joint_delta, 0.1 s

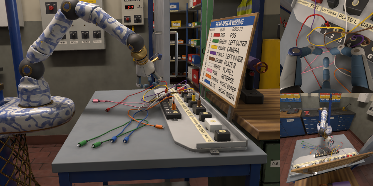R joints 5 33 -13 92 51 58 50, 614 3 958, 28 51 -82, 1 -85 -53, 24, tips 0 -20 132, 17 10 133, -17 10 133. Torso joints 493. Base. Camera 520 -1242 1203, 3 97 -22, 100 -4 -3

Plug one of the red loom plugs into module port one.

R476507492457461505516501t500499500i500500500m500500500 B500500500
